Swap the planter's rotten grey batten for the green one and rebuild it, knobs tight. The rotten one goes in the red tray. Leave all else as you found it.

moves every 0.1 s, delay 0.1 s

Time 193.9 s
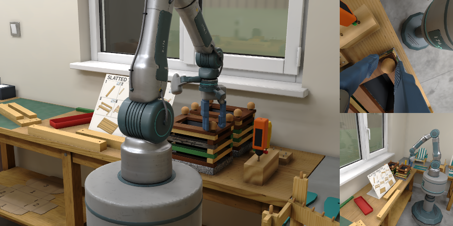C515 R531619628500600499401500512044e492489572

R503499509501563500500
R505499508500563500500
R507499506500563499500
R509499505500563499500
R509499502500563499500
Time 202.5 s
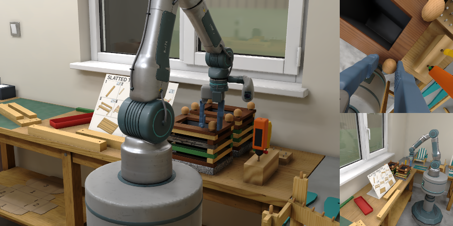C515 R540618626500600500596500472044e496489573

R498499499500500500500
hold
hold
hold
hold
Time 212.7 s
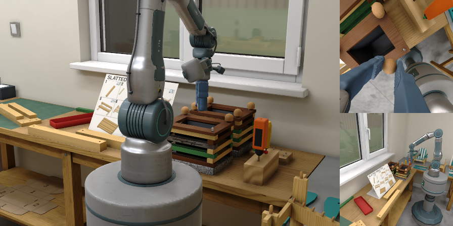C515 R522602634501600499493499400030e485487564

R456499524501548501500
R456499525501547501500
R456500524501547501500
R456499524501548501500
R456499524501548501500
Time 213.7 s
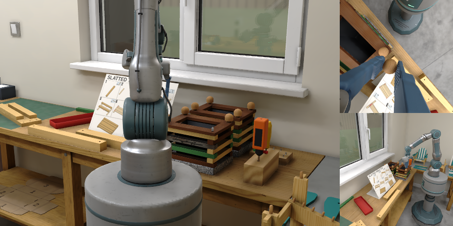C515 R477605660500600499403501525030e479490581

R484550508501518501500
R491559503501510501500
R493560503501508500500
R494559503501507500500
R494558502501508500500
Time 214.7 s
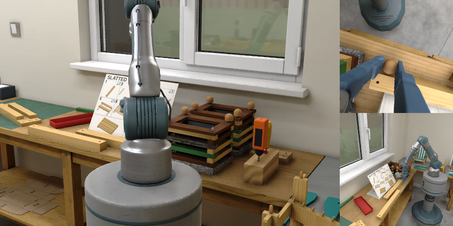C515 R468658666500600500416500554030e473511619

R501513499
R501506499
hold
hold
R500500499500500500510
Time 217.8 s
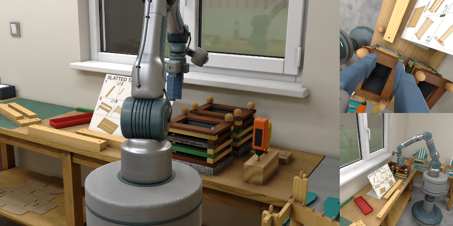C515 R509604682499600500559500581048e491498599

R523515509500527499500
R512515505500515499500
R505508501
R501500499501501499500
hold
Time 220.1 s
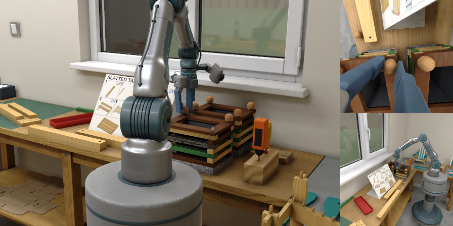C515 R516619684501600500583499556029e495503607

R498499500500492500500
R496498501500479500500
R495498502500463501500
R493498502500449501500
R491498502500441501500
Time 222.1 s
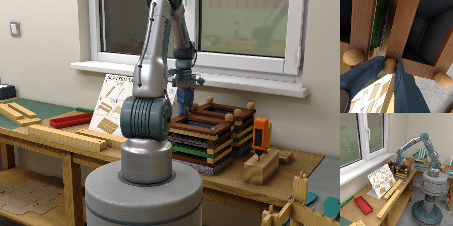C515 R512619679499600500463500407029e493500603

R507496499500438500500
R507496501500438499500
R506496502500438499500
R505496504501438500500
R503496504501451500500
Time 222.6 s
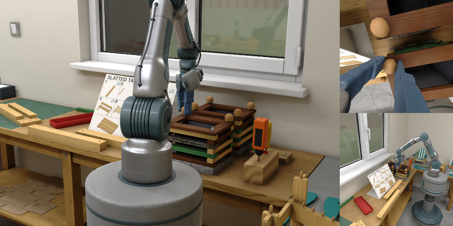C515 R516619679500600499566499425029e494501604

R501496502501475500500
R499496500501493500500
hold
hold
R498496499501500500514
hold
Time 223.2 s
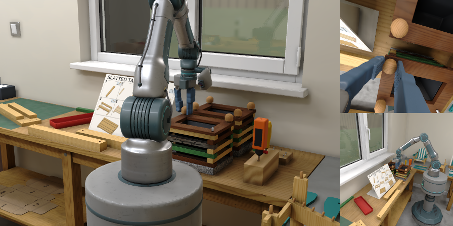C515 R516619680500600499581499441030e494501604

hold
hold
R498499498500514500500
R497501494500538500500
R494501492500557500500
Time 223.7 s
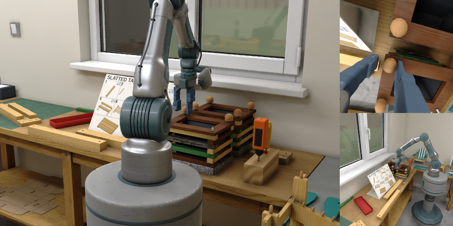C515 R516619679500600500566500425044e494501603

R492501492500563500500
R490499496500563500500
R489499499500563500500
R489499501500564500500
R490499503500564500500
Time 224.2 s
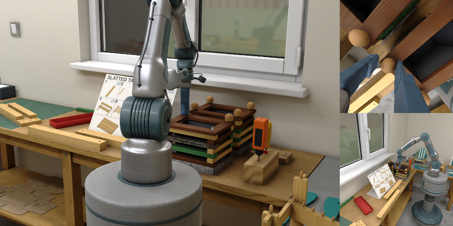C515 R511619678500600500472500404044e492500603

R492499506500563501500
R493499508500563501500
R495499509500563500500
R497499509500563499500
R499499509501563499500
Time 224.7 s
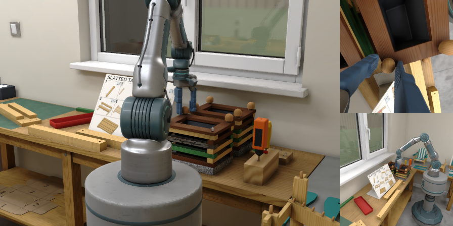C515 R508619682500600499400500494044e491502606

R502498509501564500500
R504498508501564500500
R507499508501563499500
R508499506500563499500
R509499504500563499500
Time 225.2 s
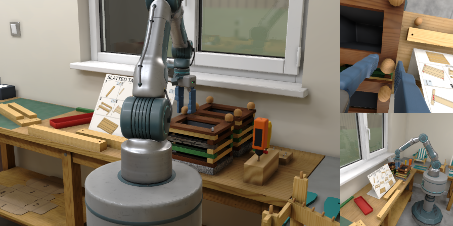C515 R511619687500600500451500587044e493504608

R510498502500563499500
R510499499500563499500
R510499497501563499500
R510499494501563499500
R508498492500563499500
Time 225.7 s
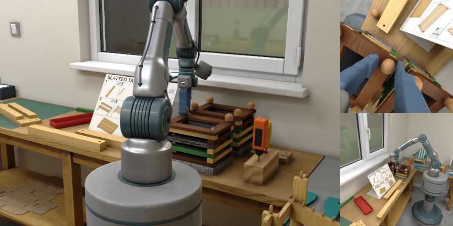C515 R515619687500600500547500588044e495504608

R505498490500563500500
R502499491500555500500
R499499493499541500500
R498499495499524500476
hold
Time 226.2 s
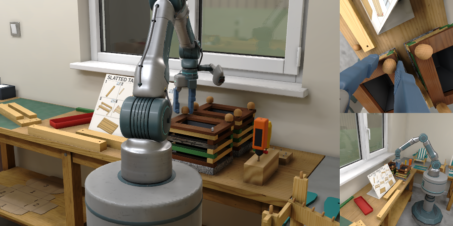C515 R517619683500600500599500516044e495503606

hold
hold
R498499499
R498499499500500500500
R498499500500487500500
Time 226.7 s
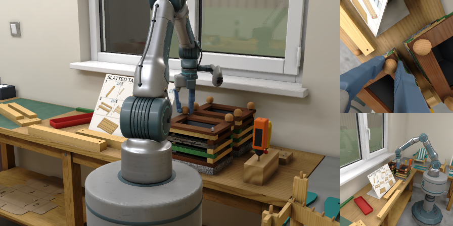C515 R517619683500600500599499511029e495502606

R497498503500464500500
R495498505500446500500
R494498505500440500500
R493498504500439501500
R492498503500438501500
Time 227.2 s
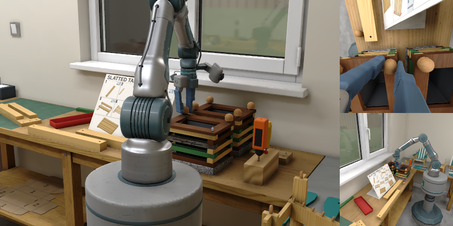C515 R515619685501600500559499581029e494503608

R491498501500438501500
R491497499500438501500
R491497498500439501500
R491497496500439501500
R492497494500439501500
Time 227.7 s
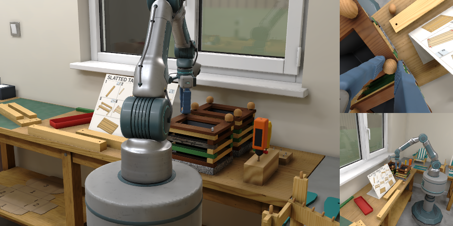C515 R512619686500600501467499594029e493503607

R493497493500438501500
R495497492499438501500
R496497491499439501500
R498497491500439500500
R499497491500440500500
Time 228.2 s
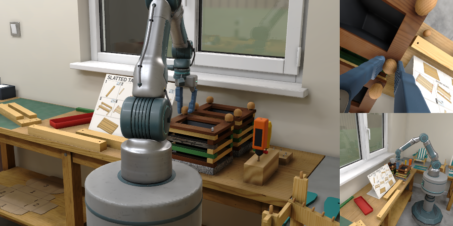C515 R509619683500600501400500505029e492501605

R501497492499440500500
R503497492499440500500
R504496493499439500500
R505496494500440500500
R506496496500440500500
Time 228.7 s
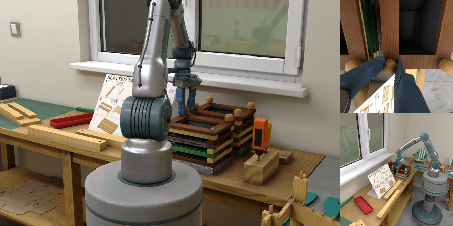C515 R511619679500600500447500415029e492500603

R506496497499440500500
R506496499499439500500
R506496501500439500500
R506496502500440500500
R505496504500440500500
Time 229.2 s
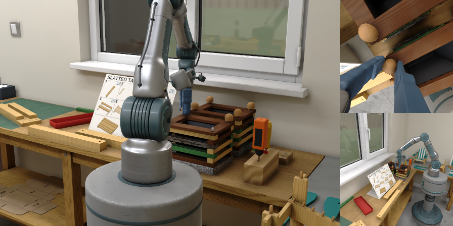C515 R515619679500600499548500413029e494501603

R503496503500452500500
R501496502501475500500
R499496500501493500500
hold
hold
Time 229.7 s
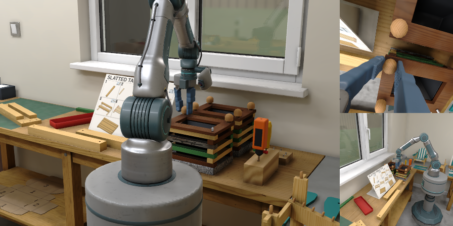C515 R516619680500600499581499441029e494501604

R498496499500500500514
hold
hold
hold
R498500498501514500500
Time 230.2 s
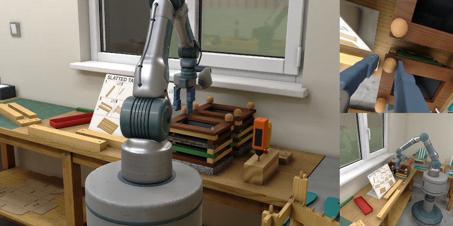C515 R516618680500600499581499441044e494501604

R497501494500538500500
R494501492500556500500
R492500493500563500500
R490500496500563500500
R489499499500564500500
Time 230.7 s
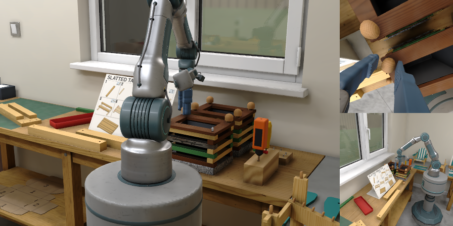C515 R513619678500600500495500400044e493500602

R489499501500564500500
R490499503500563500500
R492499505500563500500
R493499507500563500500
R495498509501563500500
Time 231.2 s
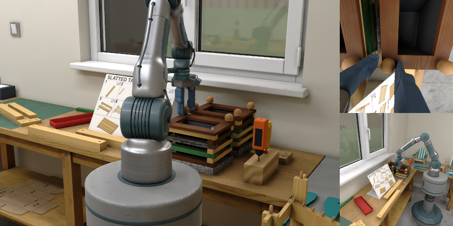C515 R508619680500600499408500461044e491501604

R497499509501563500500
R499499509500564500500
R502499510500564500500
R504499509501563499500
R507499507501563499500
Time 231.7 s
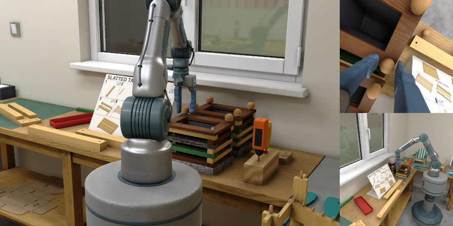C515 R509619685500600500418500558044e492503607

R508499505501563499500
R509498504500563500500
R510498502500563500500
R511499499500563499500
R510499497500563499500
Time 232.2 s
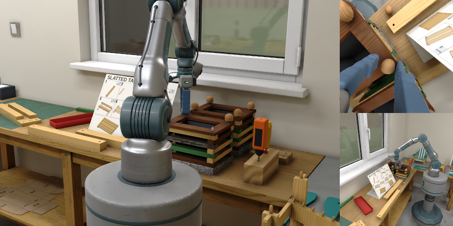C515 R514619687499600500516500599044e494504609

R509499495500563499500
R507498493500563499500
R505499490500563499500
R502498490500555499500
R500499492499541500500
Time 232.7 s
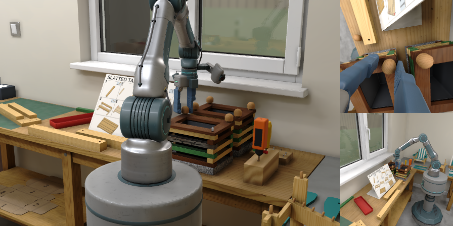C515 R517619684500600501595499532044e495503606

R498499496499524500476
hold
hold
R498499498
R498499498500500500500
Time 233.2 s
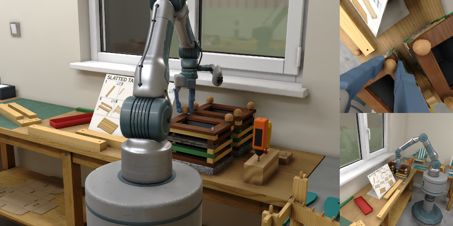C515 R517619683501600500599499511030e495502606

hold
R498499500500487500500
R497498503500464501500
R495498505500446501500
R494498505500439501500
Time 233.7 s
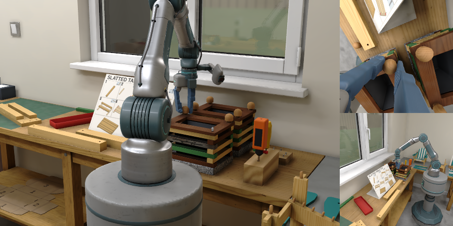C515 R516619685501600500581499559029e494503607

R493498504500438501500
R492498502500438501500
R491497501500438501500
R491497499500439501500
R491497497500439501500
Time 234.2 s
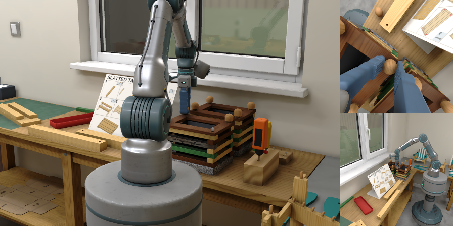C515 R513619686501600501488499599029e493503607

R492497496499439501500
R493497495499438501500
R494497493499438501500
R495497493500439501500
R496497492500440501500
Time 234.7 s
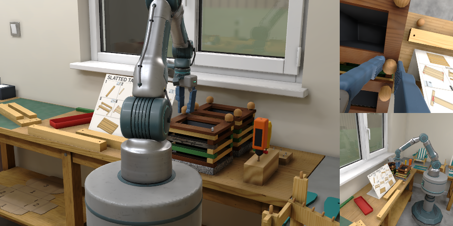C515 R510619684500600501411500546029e492502606

R498497492500440500500
R500497492500440500500
R501497492499440500500
R503496493499440500500
R504496494499439500500
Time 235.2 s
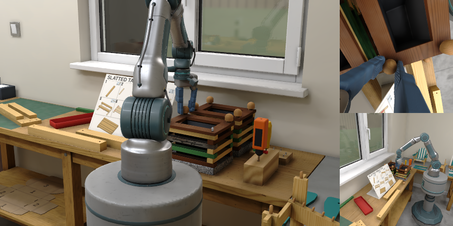C515 R510619680500600500416500445029e492500604

R505496495500439500500
R506496496500440500500
R506496498500440500500
R506496499500439500500
R506496501500439500500
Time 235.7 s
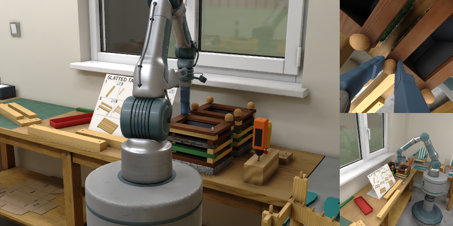C515 R514619679500600500508500400029e493500603

R505496502500440500500
R504496504500440500500
R503496503500452500500
R500496501501475500500
R499496500501493500500
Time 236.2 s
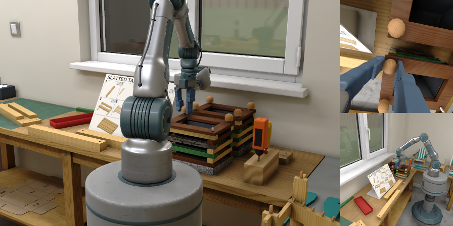C515 R516619680500600500581500441029e494501604

R498496499
R498496499500500500500
hold
hold
R498496499500500500514
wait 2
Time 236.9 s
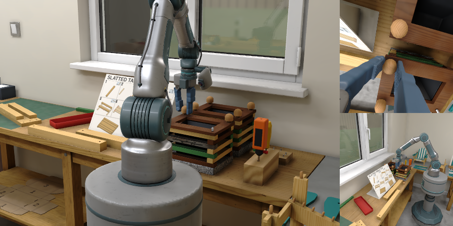C515 R516618680500600499581499441044e494501604

hold
R498499498500514500500
R497501494500538500500
R494502491500556500500
R491501492500563500500
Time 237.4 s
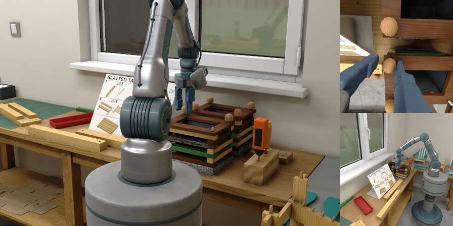C515 R515619678500600500538500408044e494500603

R490499496500564500500
R489498499500564500500
R489499502500563500500
R490499503500563500500
R492499505500563500500
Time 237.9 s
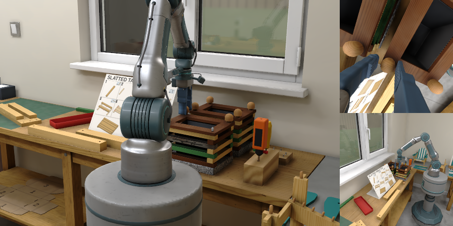C515 R510619678500600500442500418044e492500603

R493499507500563500500
R495499509500563500500
R497499510501564500500
R500499509501564500500
R502498509501563500500
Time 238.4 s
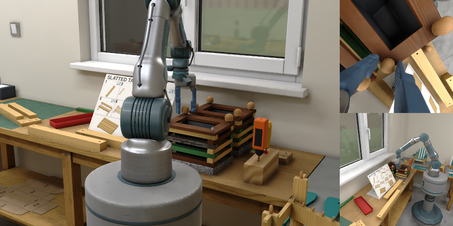C515 R508619683500600500401500517044e491502606

R504498508500563499500
R506499508500563499500
R508500506500563499500
R510499504501563499500
R510498501501563499500
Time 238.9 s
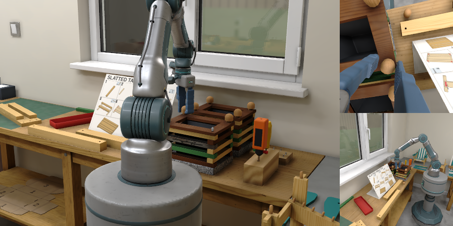C515 R512619687500600500472500596044e493504609

R510498499501563499500
R510499497500563500500
R509499495500563500500
R508499493500563499500
R505498490499564499500
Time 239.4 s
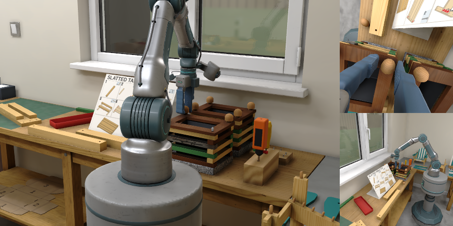C515 R516619686500600501574500568044e495503608

R502498490499555499500
R499499493500540500500
R498499496500523500476
R498499497499510500500
hold
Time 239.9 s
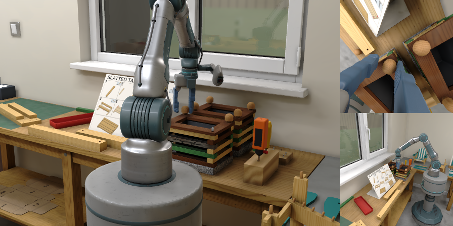C515 R517618683500600500599500511031e495502606

hold
hold
hold
R498499500500487500500
R497498503500464501500
R495498504500446501500
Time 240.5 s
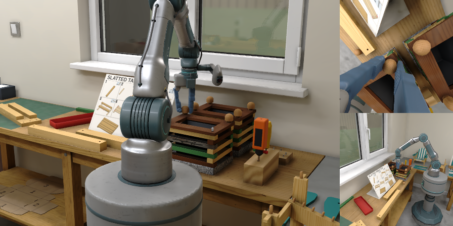C515 R517618683501600500597499522030e495503606

R494498505500439501500
R493498503500439501500
R492498502500439501500
R491498501500439501500
R491498499500439501500
